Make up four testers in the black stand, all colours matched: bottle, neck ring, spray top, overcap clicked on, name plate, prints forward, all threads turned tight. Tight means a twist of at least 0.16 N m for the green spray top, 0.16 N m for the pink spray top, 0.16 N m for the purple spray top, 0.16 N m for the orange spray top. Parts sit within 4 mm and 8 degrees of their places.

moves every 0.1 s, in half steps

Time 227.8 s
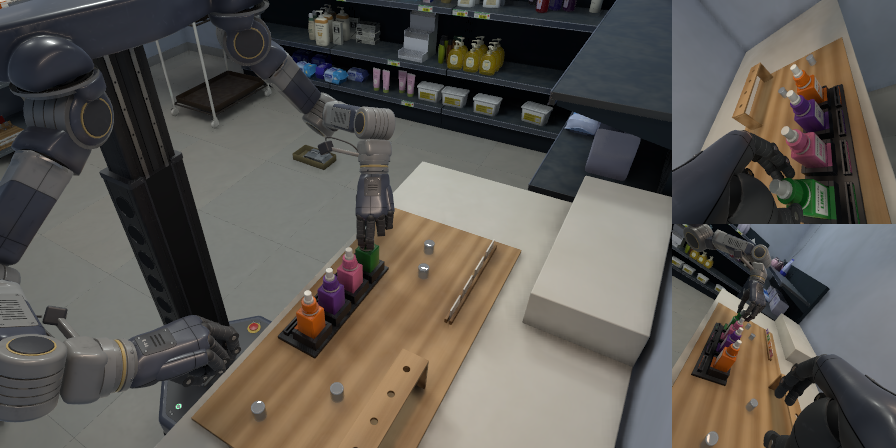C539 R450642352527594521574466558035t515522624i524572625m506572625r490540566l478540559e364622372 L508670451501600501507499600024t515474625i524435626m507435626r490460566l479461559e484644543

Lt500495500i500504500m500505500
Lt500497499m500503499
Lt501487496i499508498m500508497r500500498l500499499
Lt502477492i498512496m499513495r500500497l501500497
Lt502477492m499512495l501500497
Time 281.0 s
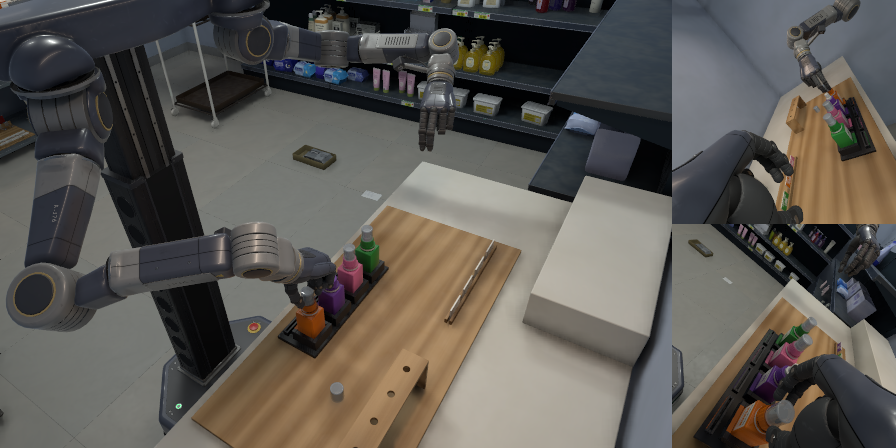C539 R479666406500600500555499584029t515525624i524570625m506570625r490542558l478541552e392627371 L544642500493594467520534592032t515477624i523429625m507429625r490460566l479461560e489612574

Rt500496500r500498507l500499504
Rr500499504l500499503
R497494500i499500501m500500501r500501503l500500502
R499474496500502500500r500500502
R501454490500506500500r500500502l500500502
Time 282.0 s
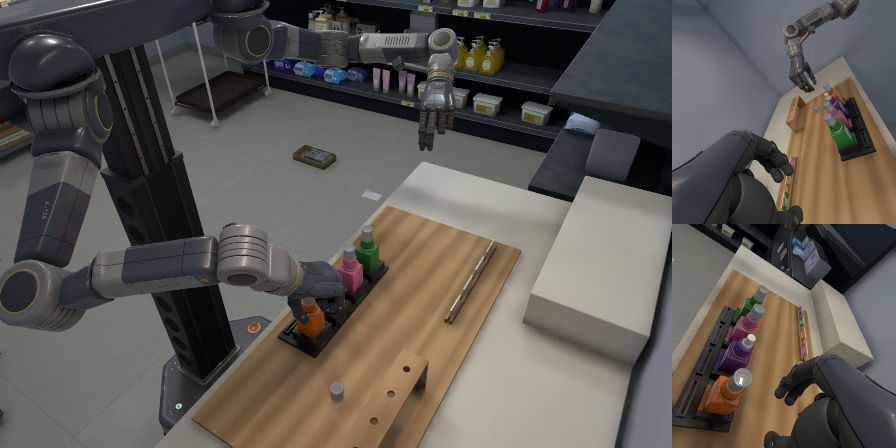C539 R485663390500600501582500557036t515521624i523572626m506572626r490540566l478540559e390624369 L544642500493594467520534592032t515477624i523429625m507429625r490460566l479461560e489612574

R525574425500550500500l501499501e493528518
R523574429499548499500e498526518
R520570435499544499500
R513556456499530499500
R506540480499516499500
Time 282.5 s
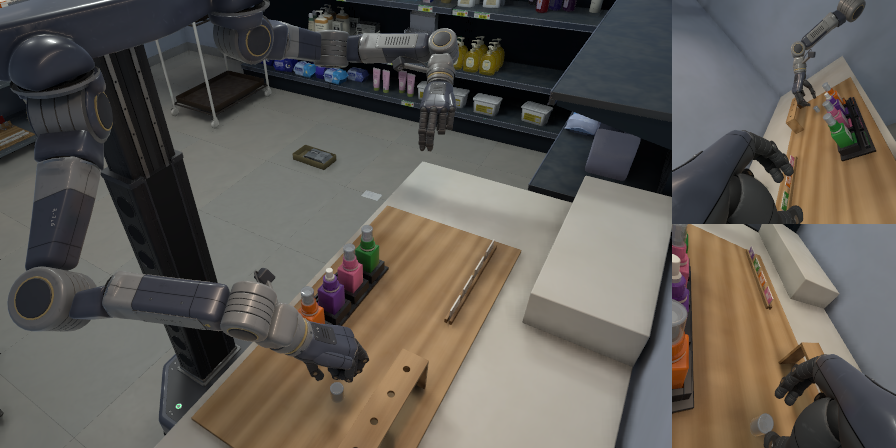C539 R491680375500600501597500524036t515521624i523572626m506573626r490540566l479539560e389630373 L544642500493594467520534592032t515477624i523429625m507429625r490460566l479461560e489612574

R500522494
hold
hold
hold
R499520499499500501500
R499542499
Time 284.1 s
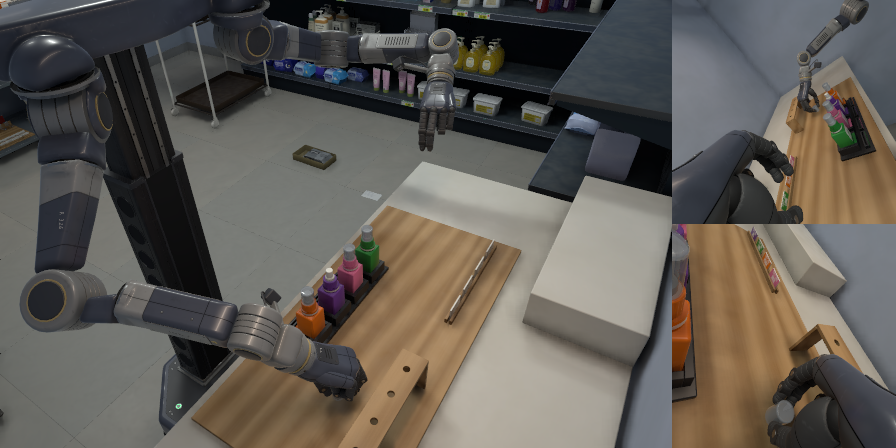C539 R492690374500600500598500522017t515532624i524564625m506564625r490540563l479539557e390634376 L544642500493594467520534592032t515477624i523429625m507429625r490460566l479461560e489612574

R497430523500516500500t501514495r500500497
R495426547500528500500t501513496i499492497m500493497r500500497l500500498
R495426569500542500500t501512497i499493498m500494498r500500497l500500498
R495426583500552500500t501511497i499494498l500500498
R497424588500558500500m500495498r500501497l500501498
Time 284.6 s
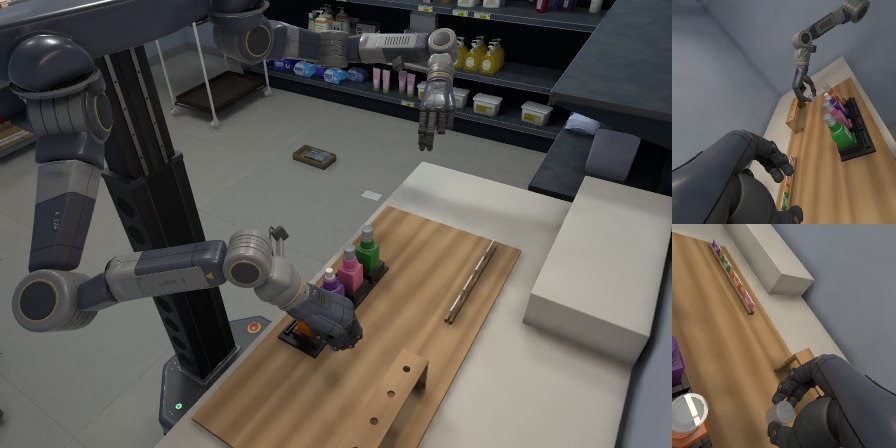C539 R491670388500600499600500491017t515532624i524563625m506564625r491540559l479539554e389634377 L544642500493594467520534592032t515477624i523429625m507429625r490460566l479461560e489612574

R497422588500560500500t500511497i499495498l500501498
R497426593501562501500t500510497m500496498
R496434596501562501500t500509498r499501499l500501499e620488519
R497464590499556501500i499495499e614488531
R494496579499548501500t500511497m500495499r499501499l500501499e592500544
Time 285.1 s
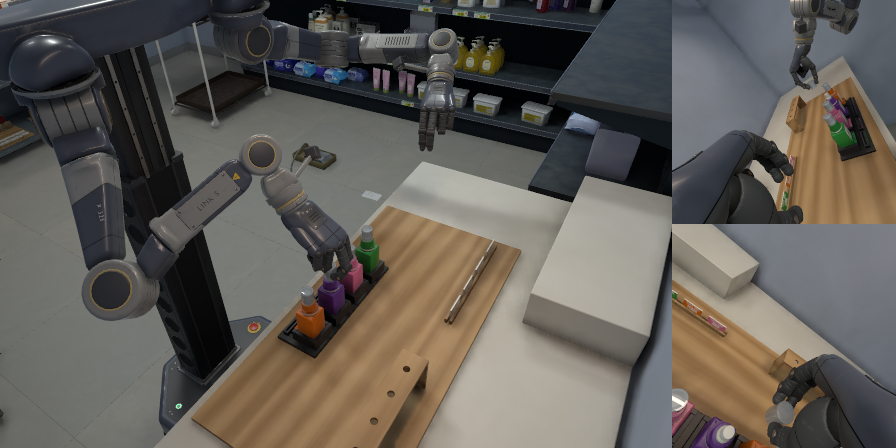C539 R490653413500600499579499439017t515531624i523563625m506564624r490541557l478541551e413634383 L544643500493594467520534592032t515477624i523429625m507429625r490460566l479461560e489612574

R495520558500536503500r500502499e556510543
R496530535500522503500i499494498m500494498e525512531
R496520516t501510497e508506514
R496508504t501509497m500495498
Rt500509498i500496499
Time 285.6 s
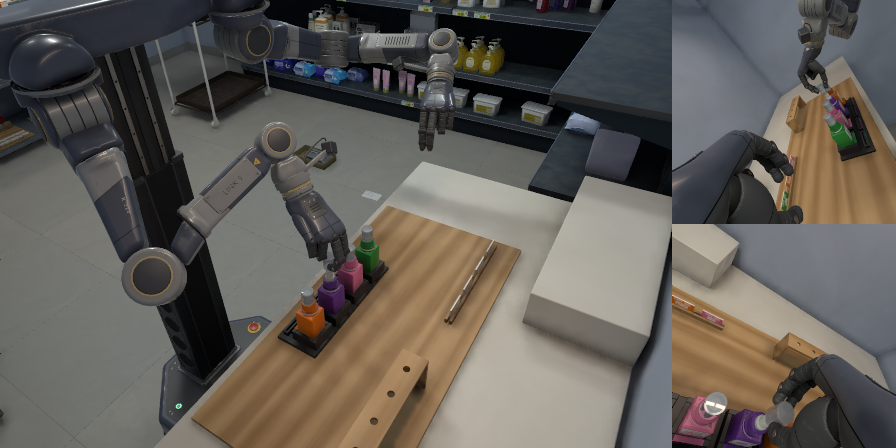C539 R489658421499600499566500425017t515531624i523563625m506564625r490543556l478542551e420636390 L544642500493594467520534592032t515477624i523429625m507429625r490460566l479461560e489612574

Rm500496499
R497500500t501514496i499494498m500494498
R497512500504500499500t502524491i498489496m500489495r500500501l500500501
R496528501508500500500t503530487i498485495m500485494
R494534500t503530487m500485493
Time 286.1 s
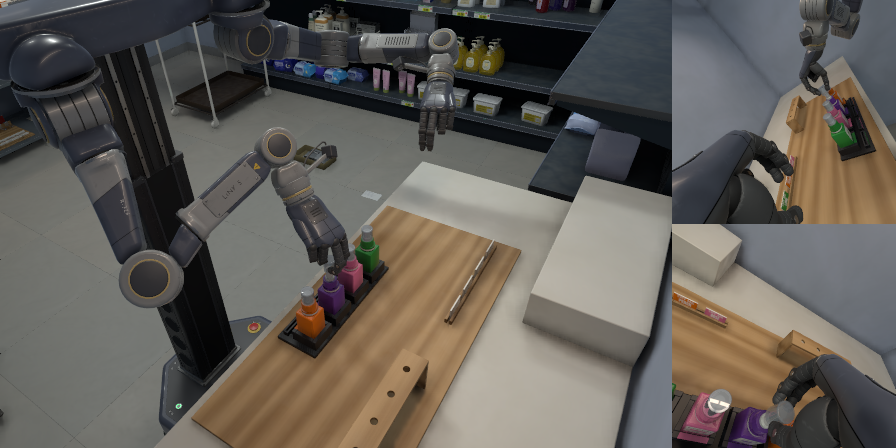C539 R489661422499600502567503425015t515533624i524563625m506564625r490543557l478542551e418638391 L544643500493594467520534592032t515477624i523429625m507429625r490460566l479461560e489612574

R496532499i497484494r500500499
R497526500l500500499
R497522500i497485495
R497520500
R497524500t504529488i498486495m498486494
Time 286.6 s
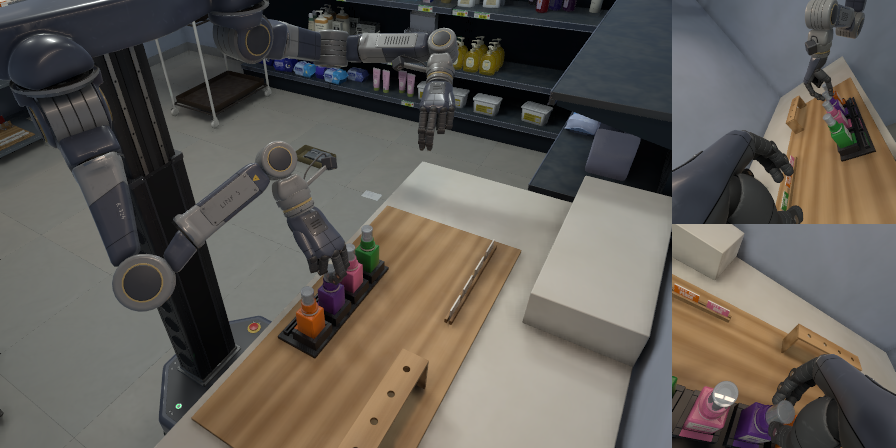C539 R489666422500600503567502425015t515532624i524562625m507563624r490543556l478542551e415641392 L544642500494594467520534592032t515477624i523429625m507429625r490460566l479461560e489612574

R497524500
hold
R497512500e504498496
R496498501t505531486
R496492501
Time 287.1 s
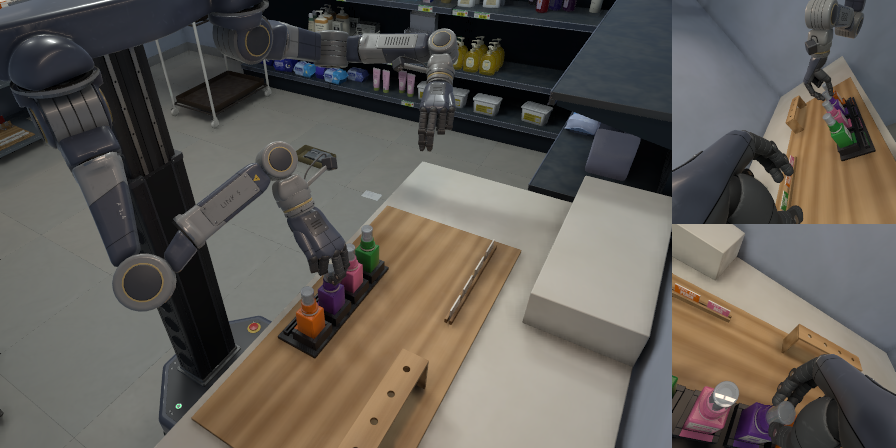C539 R489666422499600503567503426015t514532624i524561624m505563624r490543556l478542551e416640391 L544643500493594467520534592032t515477624i523429625m507429625r490460566l479461560e489612574

R497488500
hold
Rt504529488i498485495
hold
hold
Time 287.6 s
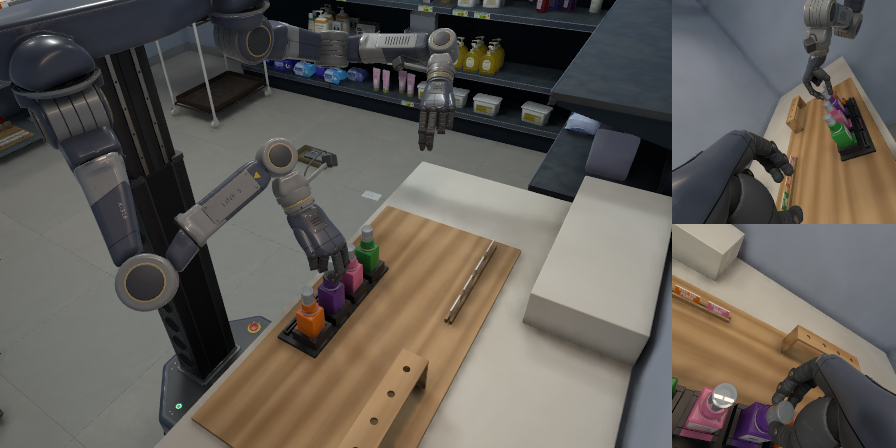C539 R489665422499600503567503426015t514533624i524562625m505563624r490543556l478542551e416640391 L544642500493594467520534592032t515477624i523429625m507429625r490460566l479461560e489612575

R497498500t503528489i497486495
Rt503527489i497487495m500487495
R497502500t503526490i497488496m500488495
R497508500t503525490
R496510499t502513496i499494498m500494498
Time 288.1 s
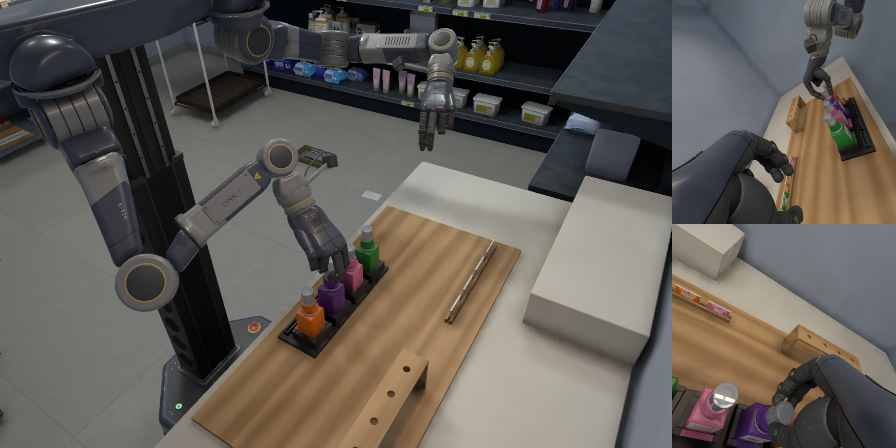C539 R489666422499600503567503426015t514532624i524562625m505563624r490543556l478542551e416640391 L544642500493594467520534592032t515477624i523429625m507429625r490460566l479461560e489612574

Rt500501500i501500500m500499500
Rt500499500i501501500m500501500
Rt500498500i500503500m500503500
Rt500497500i500504500m500504500
Rt500492499i500507500m500508500r500499502l500499501
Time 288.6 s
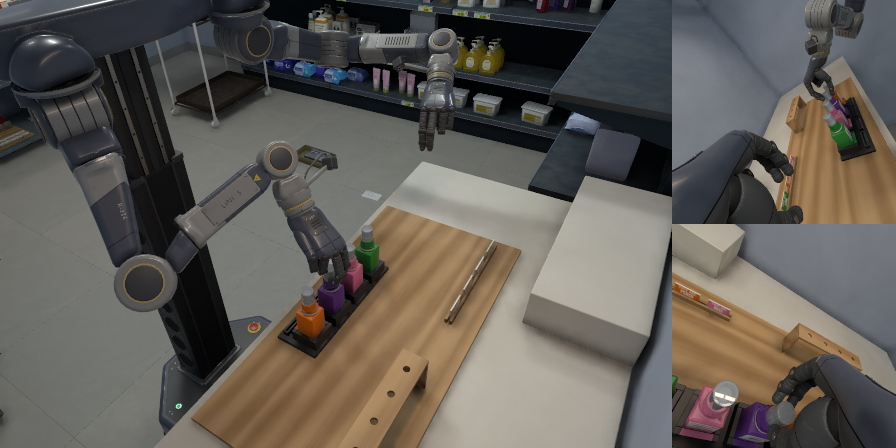C539 R489666422499600503567503426021t514529624i524565625m505566624r490543556l478542551e415640391 L544643500493594467520534592032t515477624i523429625m507429625r490460566l479461560e489612574

R497500500i500505500r500497503l501497503
Rt501496500m501502501r500498506l501498505
Rr500499504
Ri499501500
R497486500r500500502l500501503
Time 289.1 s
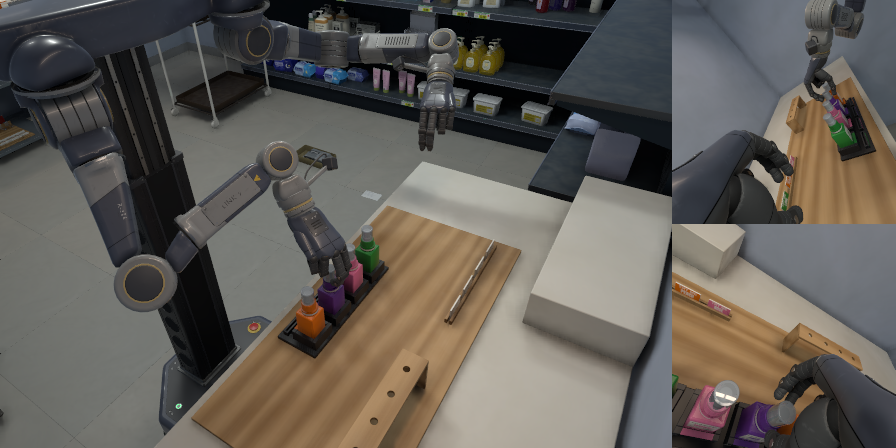C539 R489666422499600503567503426032t515523624i524570625m506570625r490540561l478539556e415640391 L544642500493594467520534592032t515477624i523429625m507429625r490460566l479461560e489612574

R497462500
R497450500m500501500r500500502l500500502
R497456500r500500502l500500501
R497472500r500500502
R499488499r500500502l501500501
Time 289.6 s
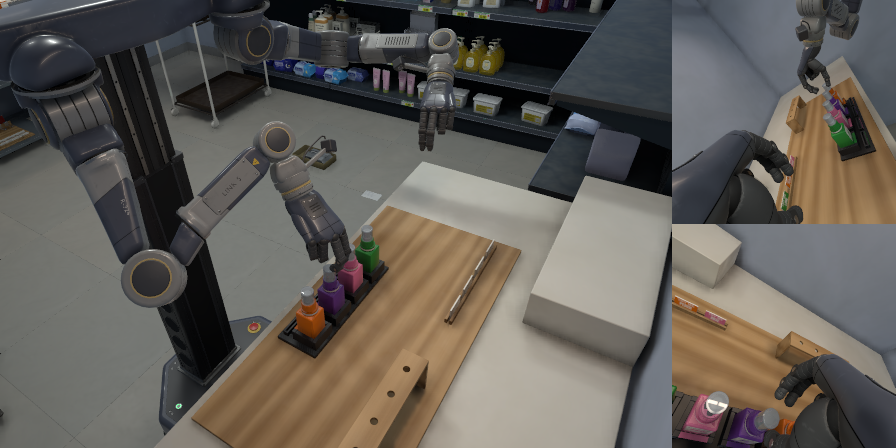C539 R489657422499600503567503426033t515523624i523571625m506571626r490540564l478540558e420637391 L544642500493594467520534592032t515477624i523429625m507429625r490460566l479461560e489612574

R496496499
hold
R497500500l500499501
B496500500
B484500500
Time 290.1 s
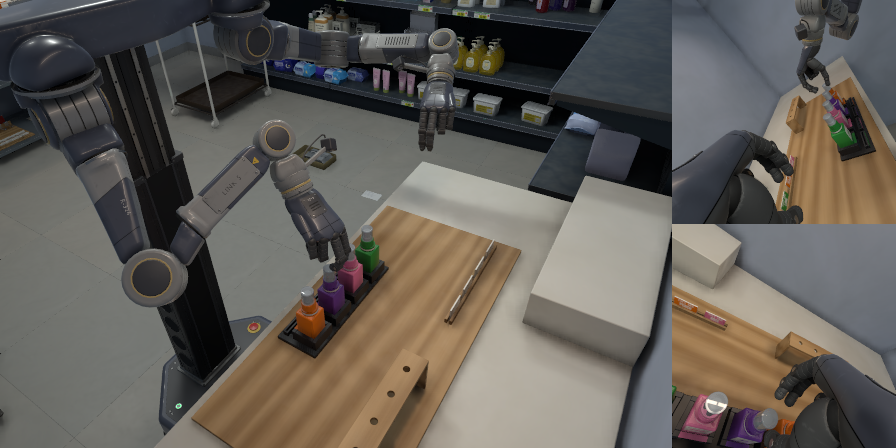C539 R489656422499600503567503426033t515523624i523571625m506571626r490540566l479539560e420637391 L544642500493594467520534592032t515477624i523429625m507429625r490460566l479461560e488612575

B472500500
B468500500
B475500500
hold
hold
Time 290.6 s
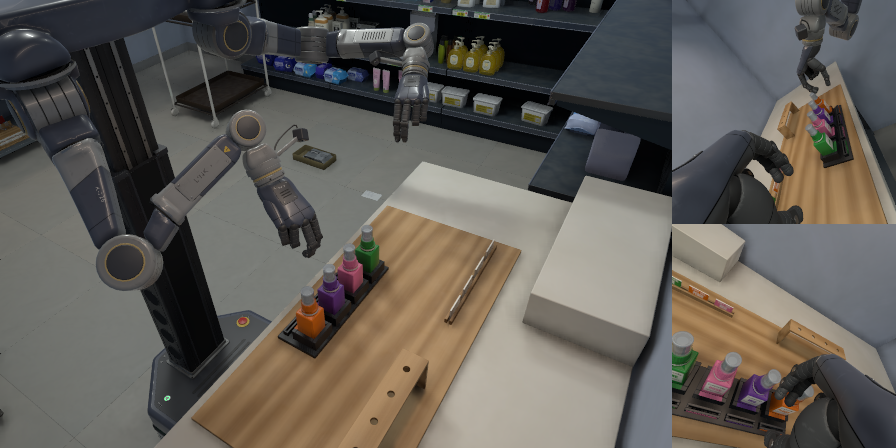C539 R475655431500600502567502426033t515523624i523571625m506571626r490540566l479539560e409637398 L531641509494594466520534592032t515477624i523429625m507429625r490460566l479461560e478612582

hold
hold
hold
hold
hold
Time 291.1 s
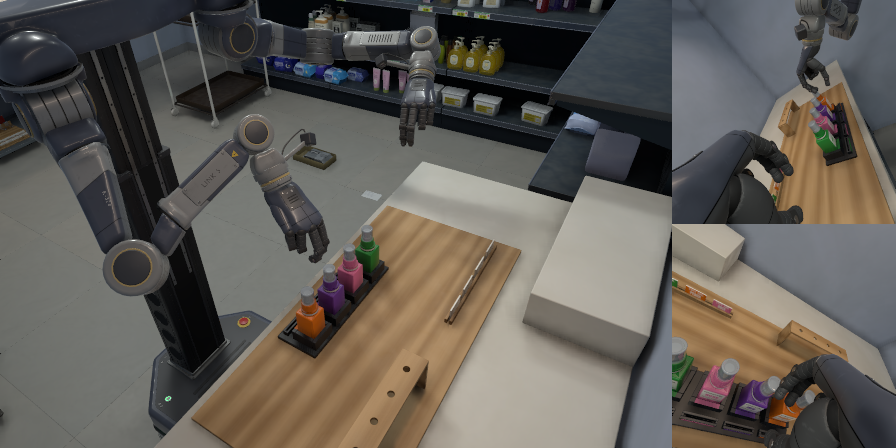C539 R478656429499600503567503425033t515523624i523571625m506571626r490540566l479539560e410637397 L534642507493594467520534592032t515477624i523429625m507429625r490460566l479461560e478612581

hold
hold
hold
R482494473497484497500 L500508475500490500500t500496500i500505500m500504500
R462488447494466494500 L502518451501480499500
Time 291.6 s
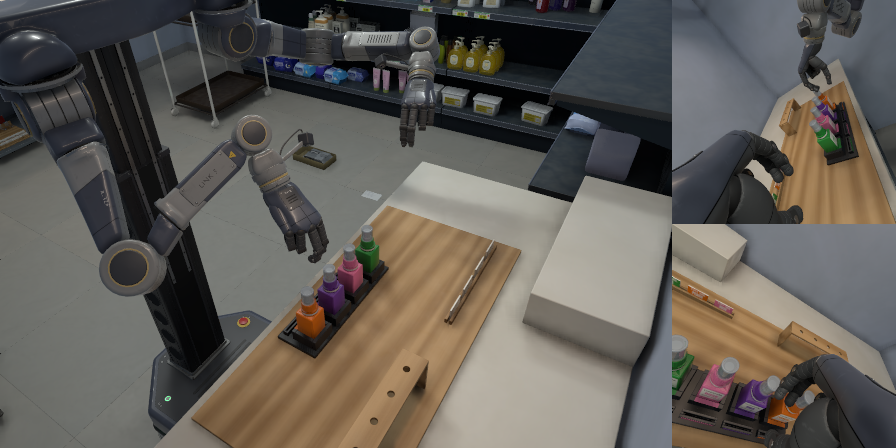C539 R477656426499600502570502429033t515523624i523571625m506571626r490540566l479539560e406637395 L535644505494594467517534593031t515476624i523430625m507430625r490460566l479461560e478613581

R447484426493454490500e374532481 L503526429501472499500i500505500m500504500
R444484415493446490500e354552520 L508530417501466499500t500497500i500505500m500504500
R447482412493446487500e361542536 L511534414503466500500t500497500m500504500
R450482415493448487500 L512534418503466500500t500497500
R450484418494448489500 L512534421501466499500t500499500m500499500e520502478
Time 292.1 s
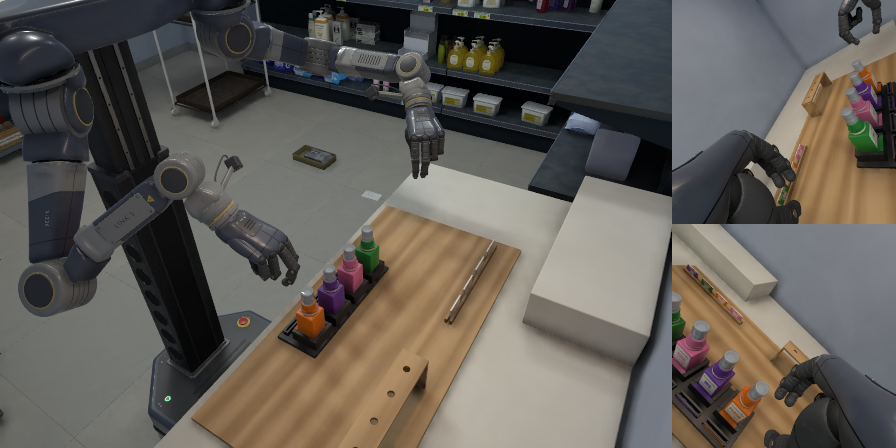C539 R464652404510599498595490470033t515523624i523571625m506571626r490540566l479539560e371646397 L538652483503595469489531594019t515471624i523438626m507437625r490460566l479461560e480618576

R445484413496446487500 L512536415501464499500t501496499i500503499m500502499r500499499l500499499
R440484405497444486500 L513538408503462500500t500498500i501500500m500501500l500499500
R440482402500442486500 L512536407503462500500t501496499i500502499m500503499l500500499
R443482402503442486500 L512534410501464499500t501491498i499504499m499504499r500500497l500500498
R446482408504444484500 L512534410501464499500t500502501i500499501m500499501r500500501l501500500
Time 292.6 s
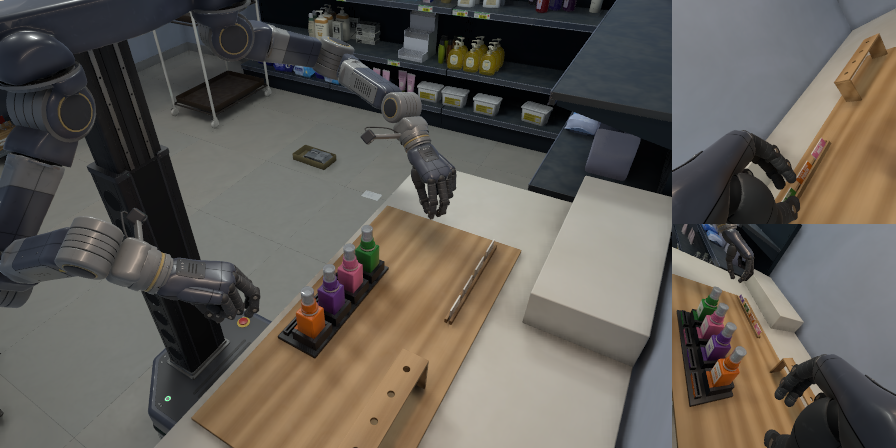C539 R450647378522597506595477522033t515523624i523571625m506571626r490540566l479539560e351637392 L543663459512596474458529586010t516466623i523441625m506439624r490459565l478461559e491615564

R447482412504444484500 L515536410501464499500t500499500i500499500m500500501r499500500
R452482420504450487500 L516536408501462499500t499505502i501496501m500498501r500500502
R464484438504460490500 L518538404503458500500i500498500r500500501l500500501
R476490459503472494500 L518542401501456501500
R487494482501486499500 L516544403500458500500
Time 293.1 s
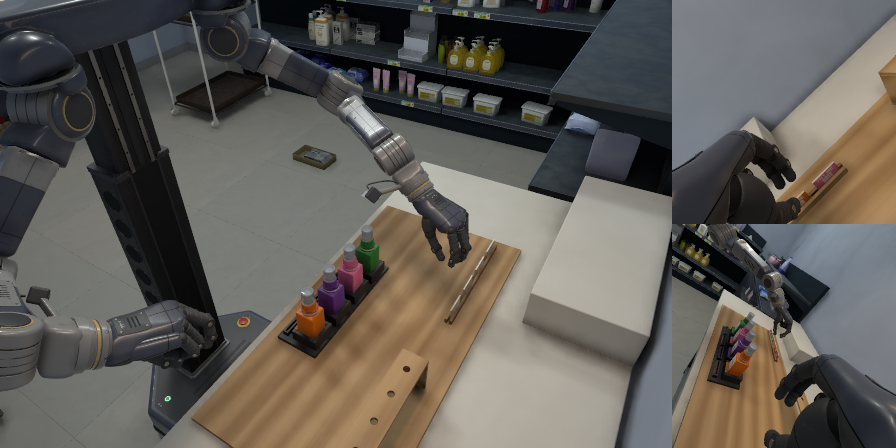C539 R441643359527594520577466555033t515523624i523571625m506571626r490540566l479539560e356626381 L548672435518596481432526569015t515468625i524438625m506438625r490460566l479461560e494628534

R496498499500496500500 L513542419501464499500e491504380
L507536453501478499500
L504524482500488497500
L501514499
L500504503500498500500
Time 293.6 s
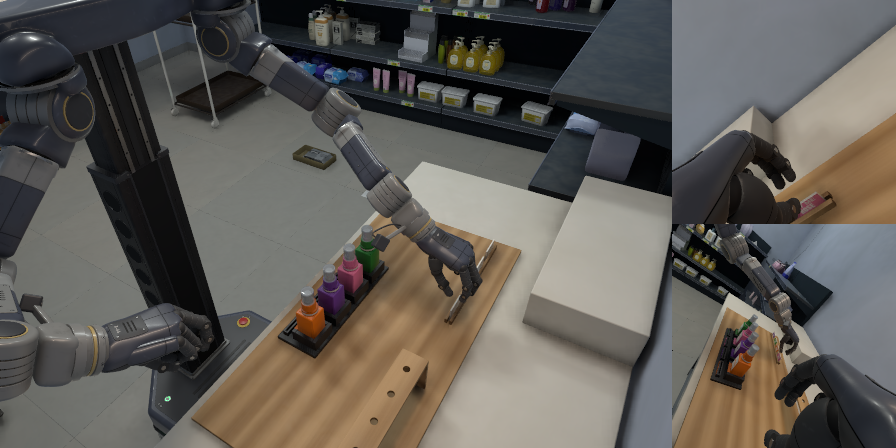C539 R440643358527594521574466557033t515523624i523571625m506571626r490540566l479539560e356626380 L551682420522597486419526552016t515469625i523438625m506438625r490460566l479461560e492629516

hold
L500498503
hold
hold
R500496506 L501498507
hold
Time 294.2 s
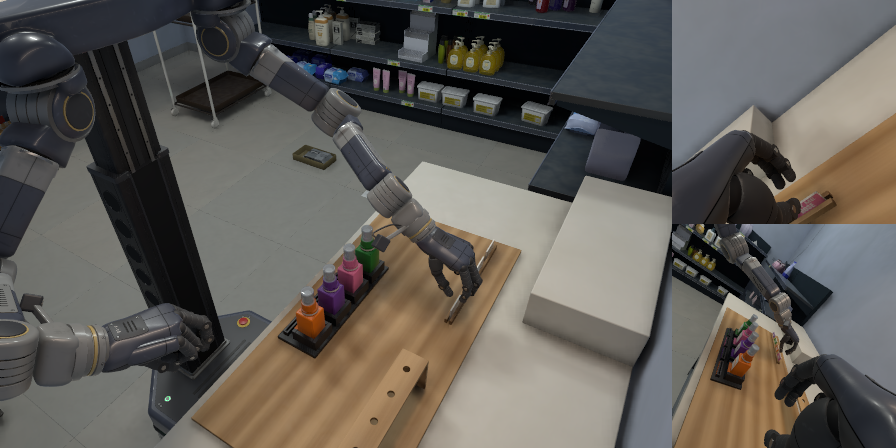C539 R440643358527594521574466557033t515523624i523571625m506571626r490540566l479539560e356626380 L551682420522597487418526552016t515469625i523438625m506438625r490460566l479461560e492629516

L500498506
hold
hold
L496516501
L496532501499498499500
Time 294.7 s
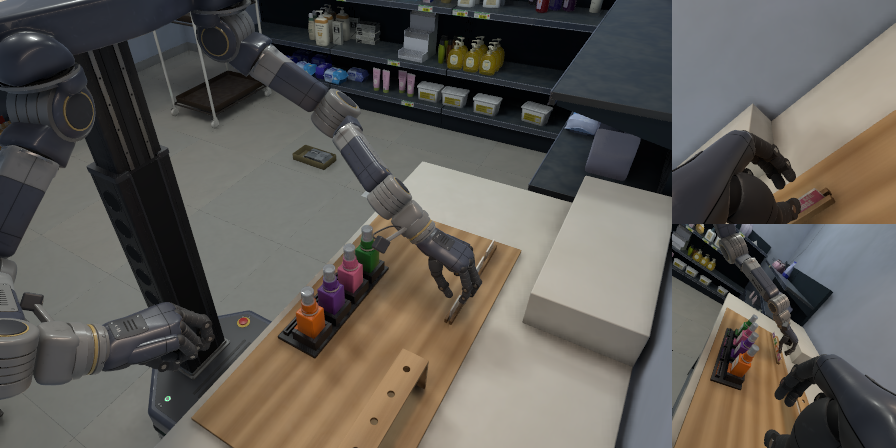C539 R440643358527594521574466557033t515523624i523571625m506571626r490540566l479539560e356626380 L551685421522597487418526552016t515469625i523438625m506438625r490460566l479461560e492630516

L497536503
L499530504t500494500i500504500m500504500
L497518503i500505500m500505500
Lt500493500i500505500
L500498503t500494500i500505500m500505500
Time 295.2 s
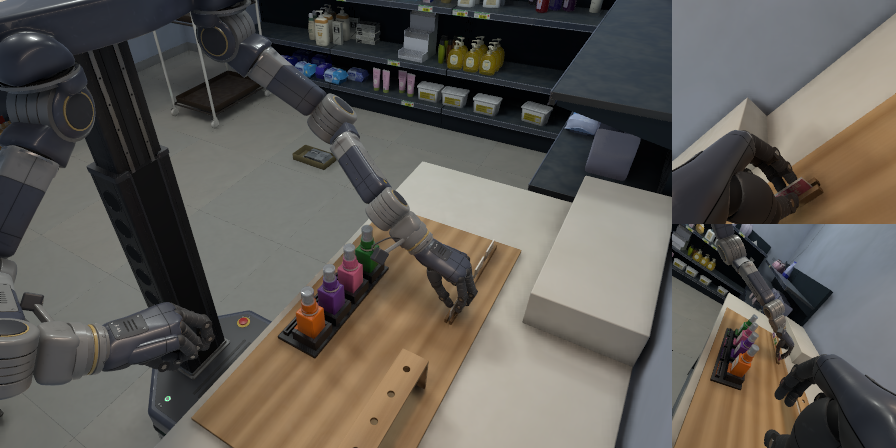C539 R440643358527594521574466557033t515523624i523571625m506571626r490540566l479539560e356626380 L551690421522597486418526551005t515462625i524443625m506443625r490460566l479461560e490632514

Lt500494500i500505500m500505500
Li500505500m500505500
Lt500496498i500501499m500501499
Lt501491496i499502498m500502498r500500498l500500499
L500496503t501488496i499503498m500503498r500500497l500500497
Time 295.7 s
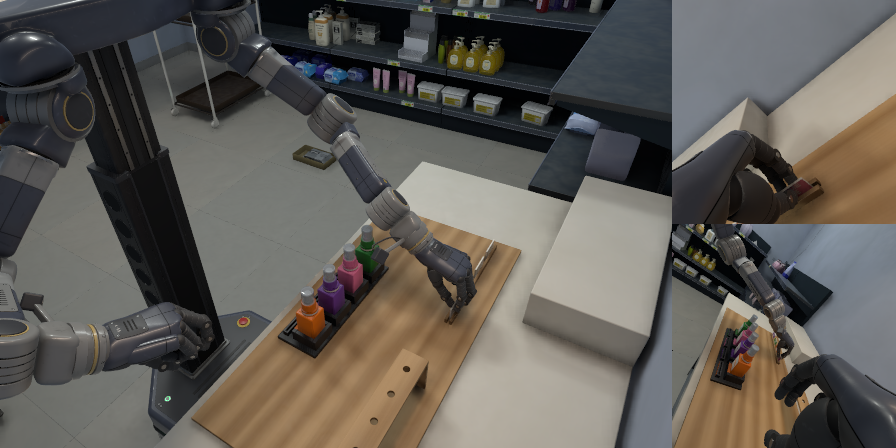C539 R440643358527594521574466557033t515523624i523571625m506571626r490540566l479539560e356626380 L551690421522597486418526551000t515459624i524445625m506445625r490459565l479461559e490632514

L500478503t501490497m500504498l501500497
L496456504i499505499r500500497
L483450508r500500497l501499498
L469454514499500499500l500500498e505500528
L443450525496500496500r500500497l500500498e495514544
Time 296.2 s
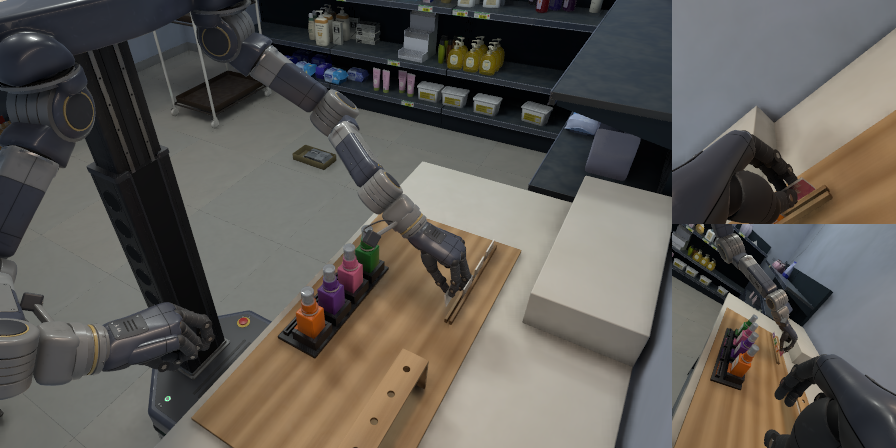C539 R440643358527594521574466557033t515523624i523571625m506571626r490540566l479539560e356626380 L546679423524596486418528551000t515459625i524445626m506445625r490460561l479460555e491631519

L421444533496502496500l500500498e484526552
L408440538496502496500r500500497l500499498e478528549
L404438539496502493500e476526544
L404438539496502493500r499499498l500499498e474524534
L406440539497500494500e474522525
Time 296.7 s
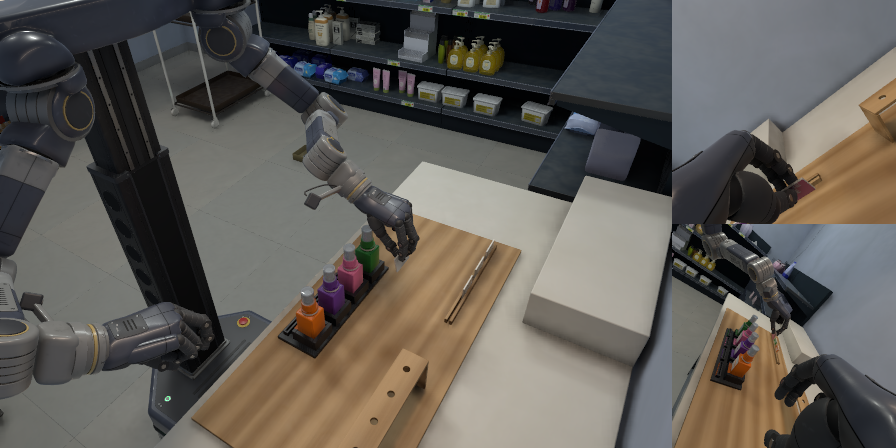C539 R440643358527594521574466557033t515523624i523571625m506571626r490540566l479539560e357626380 L521662432529594481421535551000t515459625i524445626m506445625r490459558l479459552e484639532

L406440539497500494500e477520517
L405440538497502494500r500499499l500499499e482516510
L408446538497502494500e482514504
L412454536497502494500e482514498
L425474532497500497500r500499499e480514500
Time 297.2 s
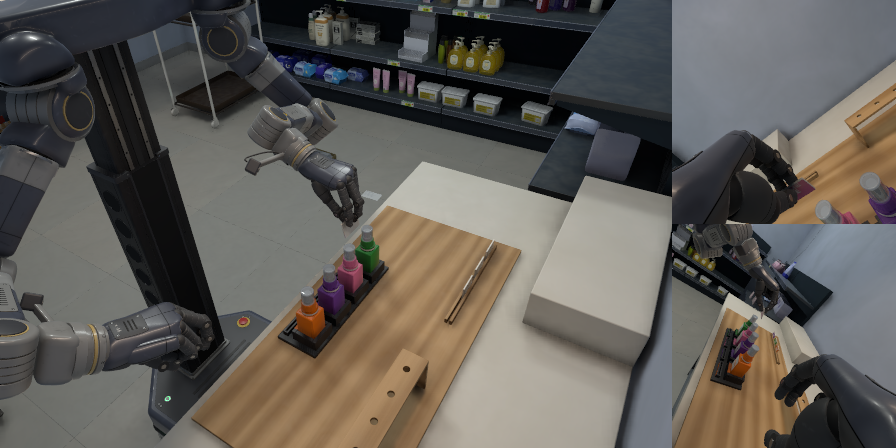C539 R440643358527594521574466557033t515523624i523571625m506571626r490540566l479539560e357626380 L498648440534591477424541550000t515459625i524445626m506445625r490458556l478458551e478644535

L436500526497500497500e479514507
L450528521
L465552515500500497500
L480576511e486504537
L490598507e497496537
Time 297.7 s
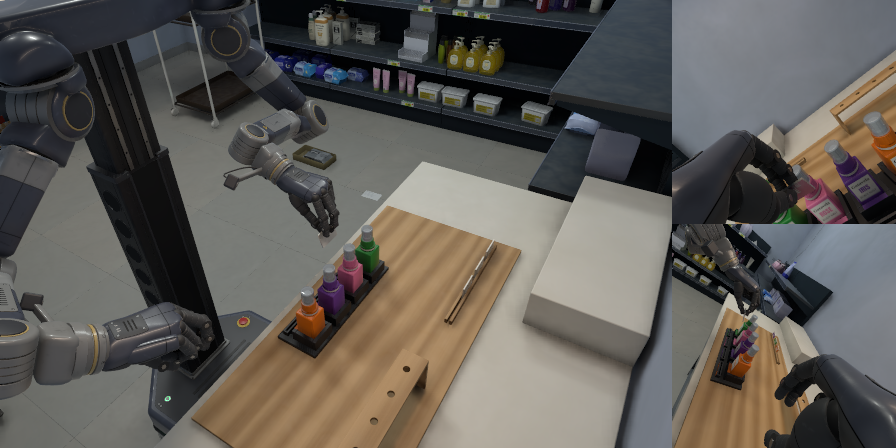C539 R440643358527594521574466557033t515523624i523571625m506571626r490540566l479539560e357626380 L486661444537590476425544549000t515459625i524445626m506445625r490458556l478458551e472647541

L496608504e500494528
L500604503
L500582503
L499556504
L499528504
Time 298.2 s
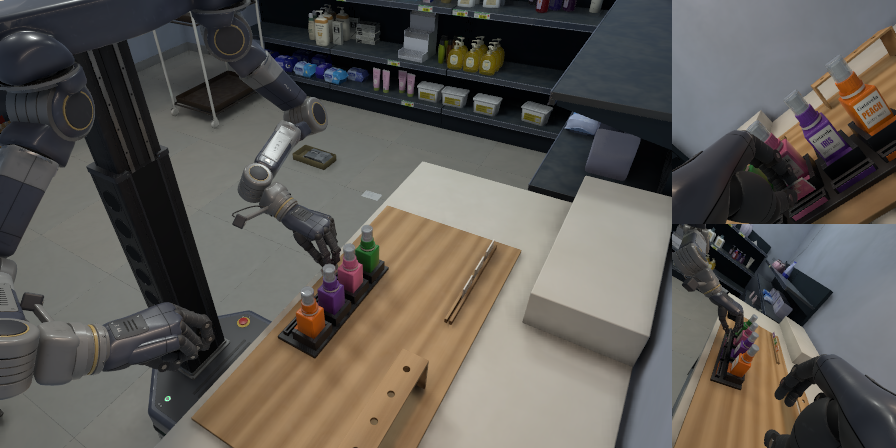C539 R440643358527594521574466557033t515523624i523571625m506571626r490540566l479539560e357626380 L486683444537590476425544549000t515459625i524445626m506445625r490458556l478458551e471647546

L500508503
hold
hold
L499506501497498500500
L499512501494496500500
L500512500
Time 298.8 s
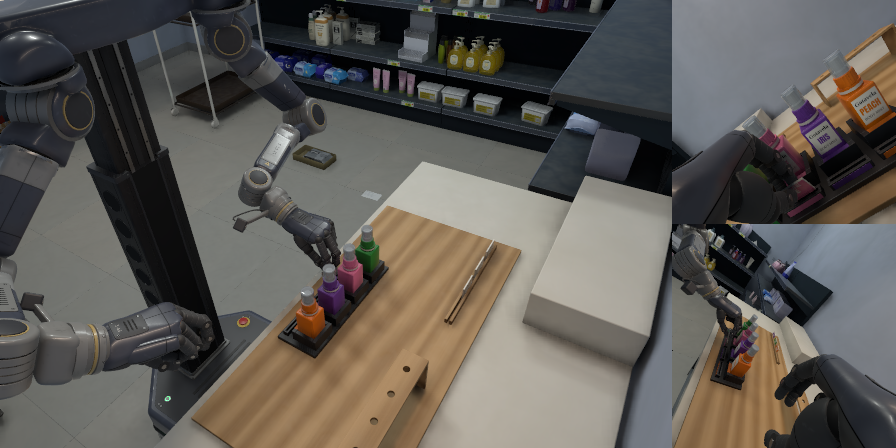C539 R440643358527594521574466557033t515523624i523571625m506571626r490540566l479539560e357626380 L486685444537590475424545548000t515459625i524445626m506445625r490458556l478458551e470647545

L501508501
L499504504
L496502507
L497502506
L501502501t501493498i499503499m500503499
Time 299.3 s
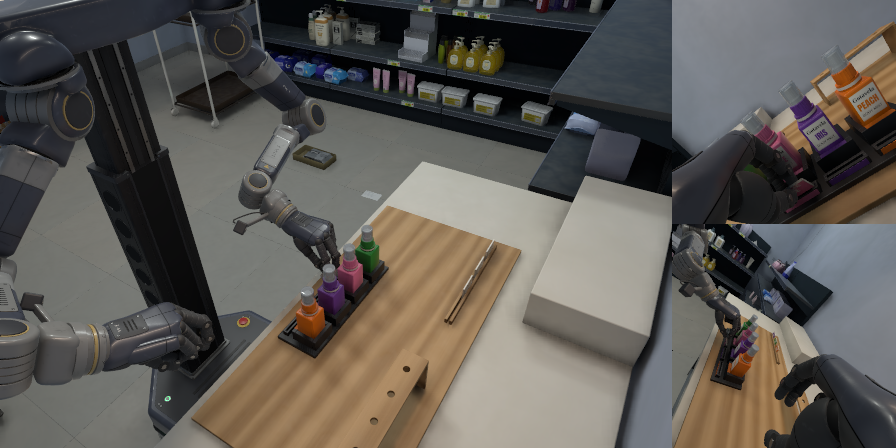C539 R440643358527594521574466557033t515523624i523571625m506571626r490540566l479539560e357626380 L485687444537589475424545547000t515459625i524445626m506445625r490458556l478458551e470647546

L503502500500502500500t500498500i500501500m500501500
L504500499t500501500i500499500m500499500
L506500500500502497500t500502500i500498500m500498500
L506500500t500503500i500496500m500496500
L504500499499502496500t500504500i500495500m500495500
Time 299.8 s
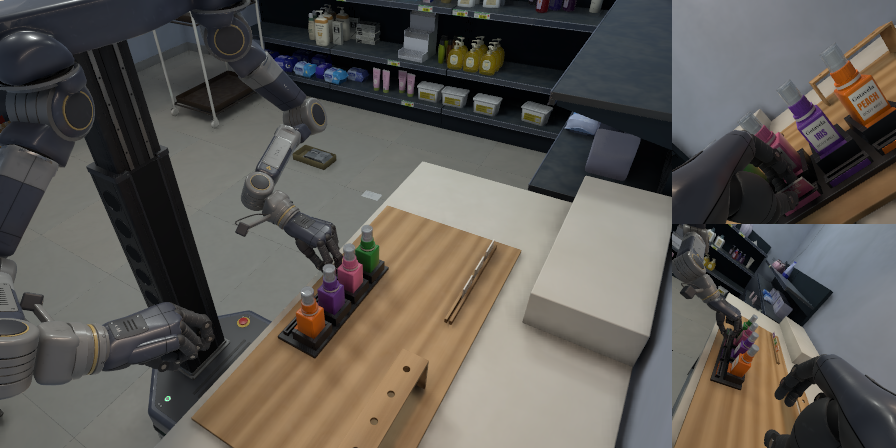C539 R440643358527594521574466557033t515523624i523571625m506571626r490540566l479539560e357626380 L487687443538589474425546548004t515462625i524443626m507443625r490458556l478458551e471647545

L504502499497502494500t500505500r500500503l501502502
Li500498500m500499500r500501504l500501503
Lr500502507l501502506
Lr500500504l500501504
Lr500500504
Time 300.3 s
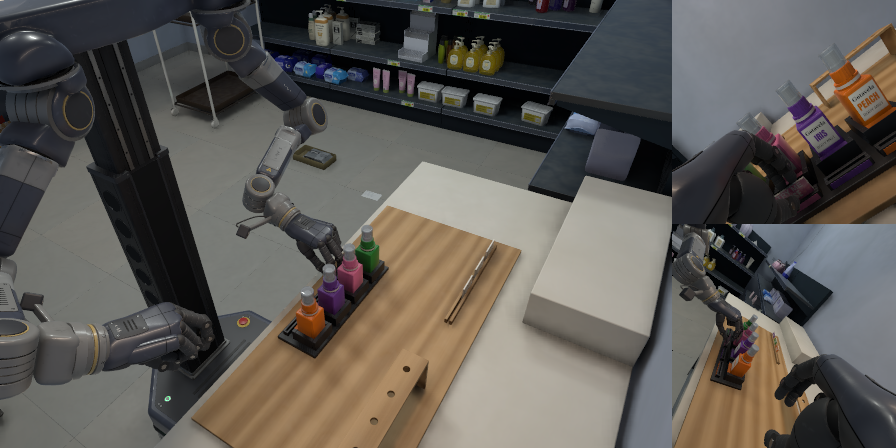C539 R440643358527594521574466557033t515523624i523571625m506571626r490540566l479539560e357626380 L487687443540588473427548549012t515466625i524439626m507440625r490459562l479460556e471647545

L500496503r500500502l500500502
L500484503r500500502
L499470504r500500502
L493456510500500503500l500500501
L487442513503500506500t500502500i500498500m500498500r500501501
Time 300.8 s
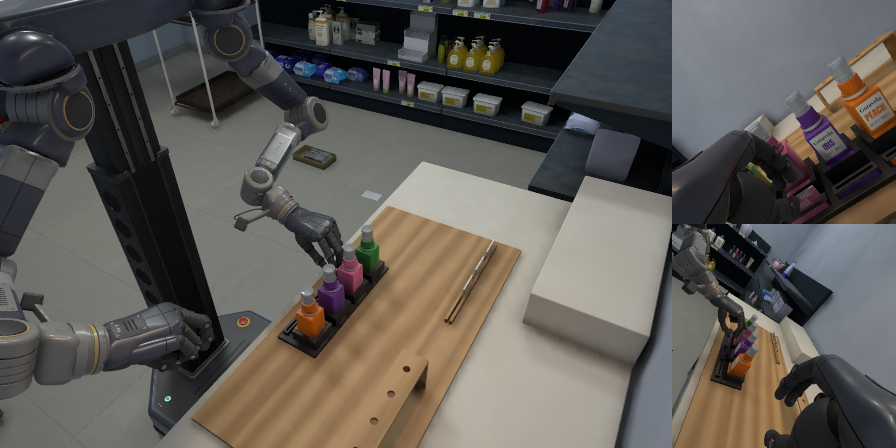C539 R440643358527594521574466557033t515523624i523571625m506571626r490540566l479539560e357626380 L487681444539588473426547549012t515466625i524439626m507440625r490459565l478460558e472646546

L490420510r500501501
L499408504501500501500l501500501
L517420500501498501500
L540440495503498503500
L572460491504498504500e523490489
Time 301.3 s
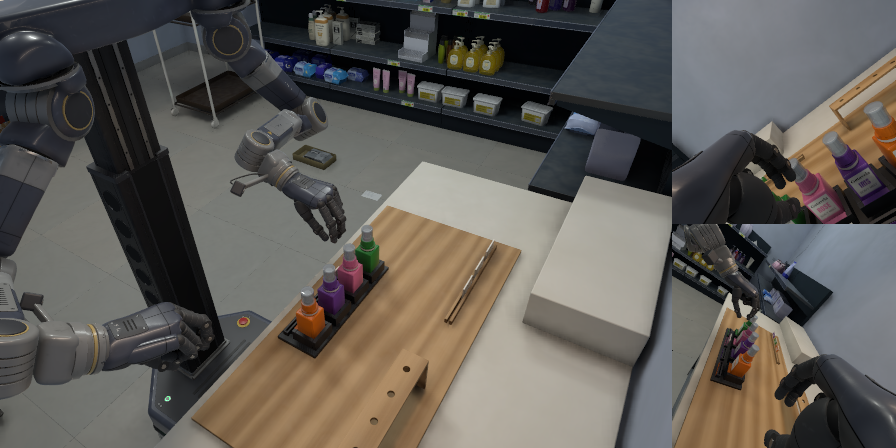C539 R440643358527594521574466557033t515523624i523571625m506571626r490540566l479539560e357626380 L488662444536590475425544549015t515468625i524437626m507438625r490460566l479461560e472647544

L598476488503500506500e540476492
L613488487503498506500e547468493
L617496485504498507500e547464490
L616500484504498507500e548460486
L615502485503498506500e547458482
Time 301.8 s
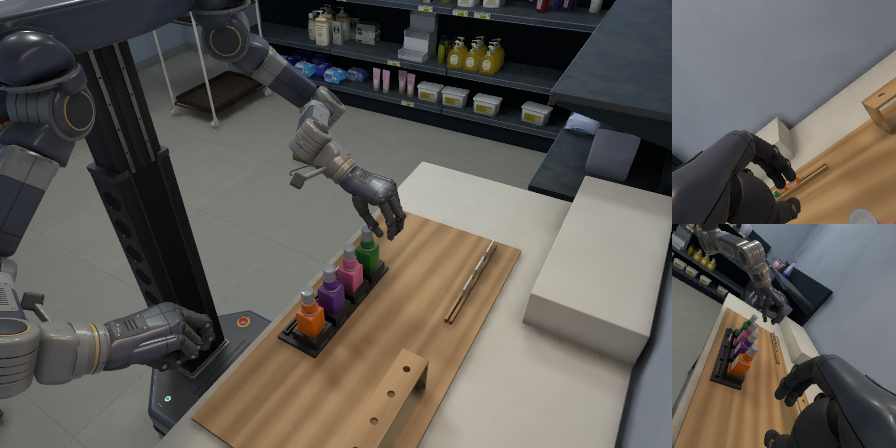C539 R440643358527594521574466557033t515523624i523571625m506571626r490540566l479539560e357626380 L520658440530593481421536550016t515468625i524437626m507438625r490460566l479461560e484638541

L615502485503498506500e544456479
L616502487504496507500e544454473
L619510487504496507500e541454465
L615518485503498506500e534458461
R500498503 L592532491501498504500e520472463
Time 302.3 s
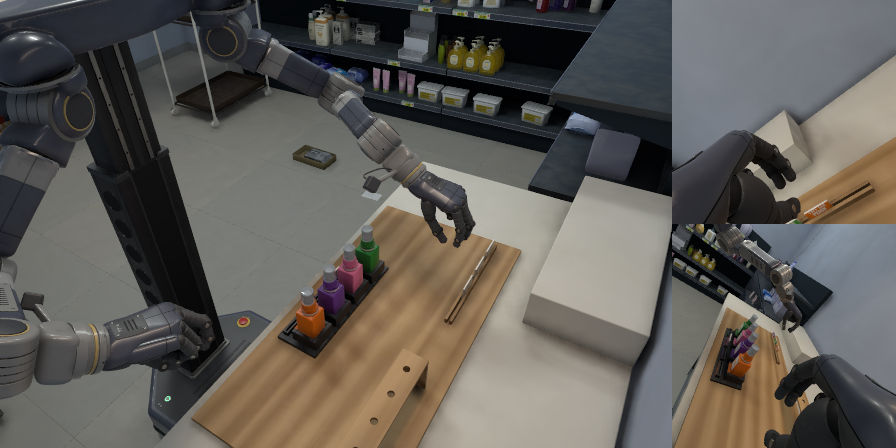C539 R440643358527594521574466557033t515523624i523571625m506571626r490540566l479539560e357626380 L551661436523596485418528550016t515468625i524437626m507438625r490460566l479461560e496626533

L564548496503498503500e507488468
L534570500e495510475
L511584503e485524482
L500578506e483524486
L499556504
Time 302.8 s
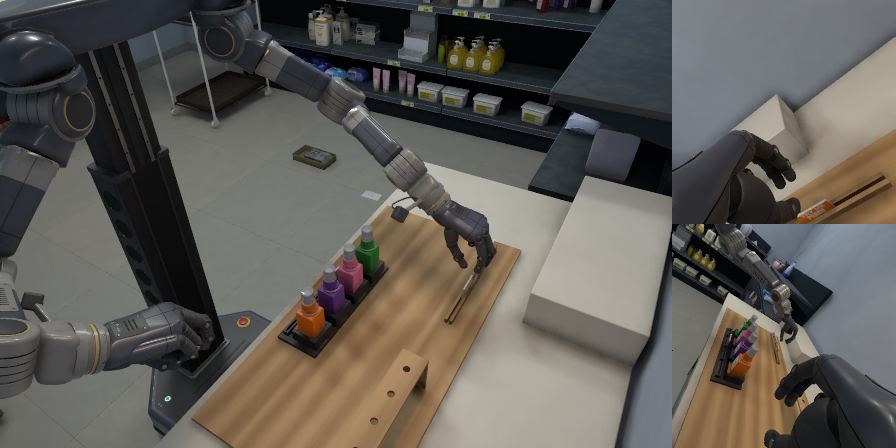C539 R440643358527594521574466557033t515523624i523571625m506571626r490540566l479539560e357626380 L561678435522597487417526549016t515468625i524437626m507438625r490460566l479461560e494628527

L499528504
L499508504
hold
hold
L499516504500502500500
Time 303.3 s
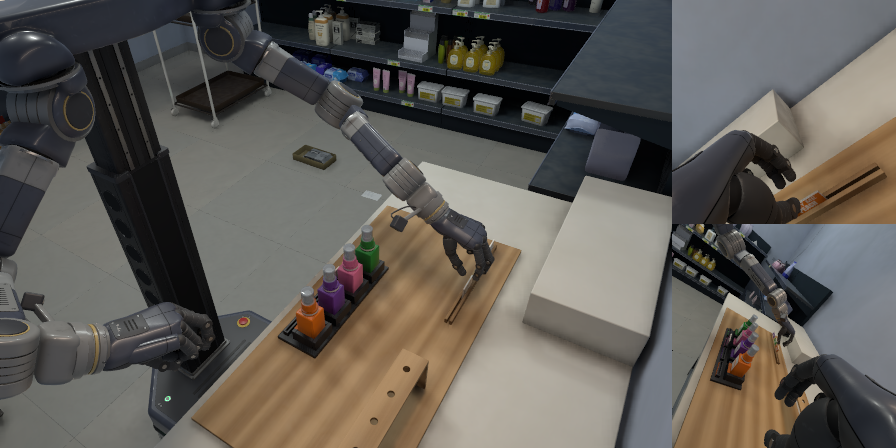C539 R440643358527594521574466557033t515523624i523571625m506571626r490540566l479539560e357626380 L560682435522597487417526549016t515468625i524437626m507438625r490460566l479461560e493629526

L499532504
L499536501500502500500
L499530501t500493500i500505500m500504500
L497516503i500506500m500505500
L499504504t500493499i500507499m500505500
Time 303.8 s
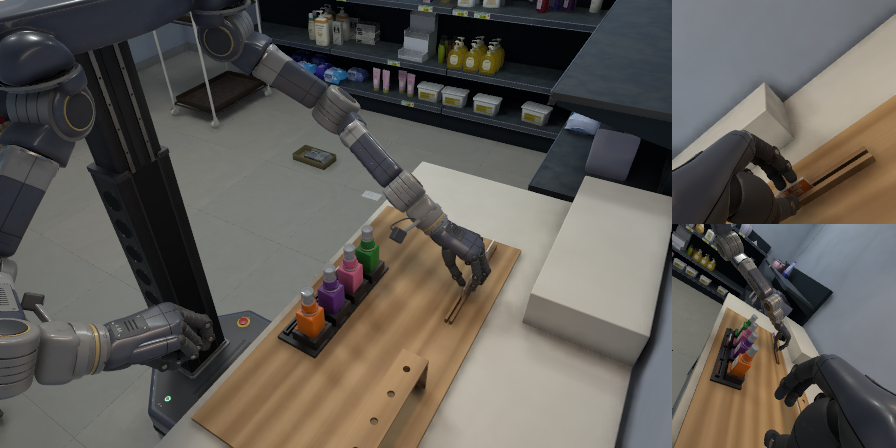C539 R440643358527594521574466557033t515523624i523571625m506571626r490540566l479539560e357626380 L560690435522597486418526551008t515464625i524441626m507441625r490460566l479461560e492631525

Lt500493499i500507499m500505500
L500496503i500506500m500505500
L499478501t500501500i499500500m500506500
L496458501t500496499i499501499m499502499
L484454501499500499500t501490497i499503498m499502498r500500498l500500498e508490514
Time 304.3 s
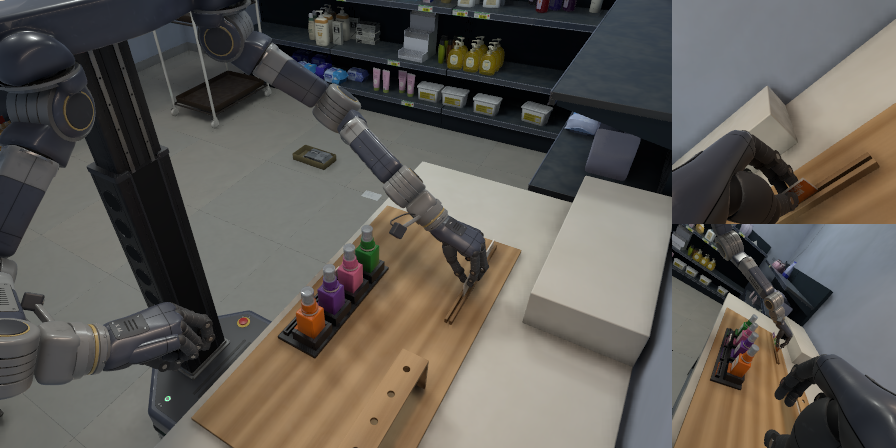C539 R440643358527594521574466557033t515523624i523571625m506571626r490540566l479539560e357626380 L560687435522597486418526550001t515462625i524446626m507446626r490460566l479461560e492630526

L466458497t501487496r500500497
L438458491497500497500i499505498m500503498l501500497
L411456484497502497500t501490497m500504498r500500497
L398454482499502496500t501491497m500505498r500500497l501500498e483522508
L394452484497500494500r500500497l500500498e484518501
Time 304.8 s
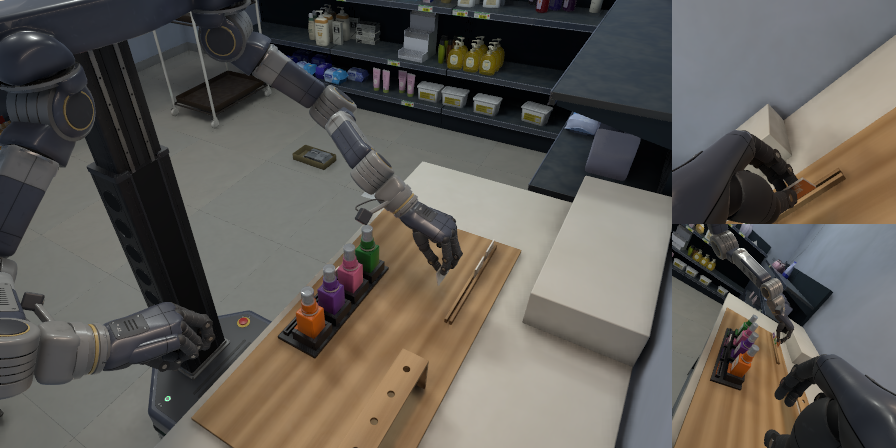C539 R440643358527594521574466557033t515523624i523571625m506571626r490540566l479539560e357626380 L542674431525596484419530551000t515459625i524446625m506445625r490460562l480460556e489634530

L394452484496500496500e484516493
L395454482496500496500r500500497l500500498e486514483
L393454482499502496500
L393452482499502496500r500499497l500499498
L394452481496502496500
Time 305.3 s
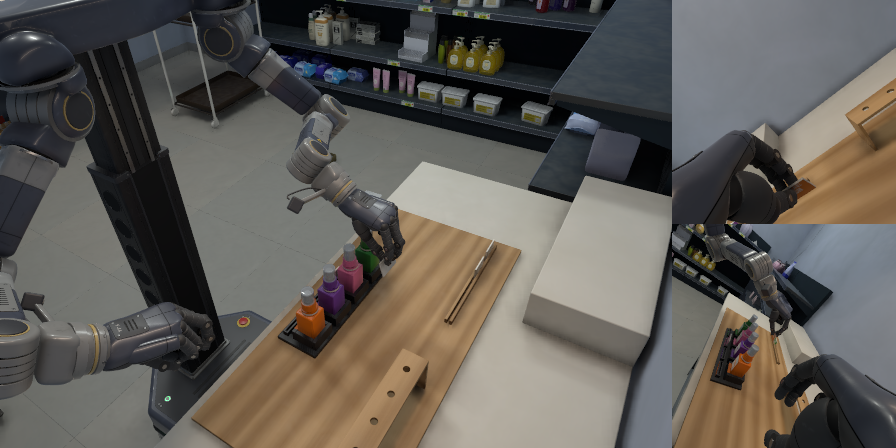C539 R440643358527594521574466557033t515523624i523571625m506571626r490540566l479539560e357626380 L513660425530594481421535550000t515459625i523446625m506445625r491460558l479460553e485638526

L394454481496500496500e495500449
L394454484499500496500r499499499l500499499e496494439
L395454482499502496500e492492432
L398458482496502496500e486490429
L404468485496500496500r500499499l500499499
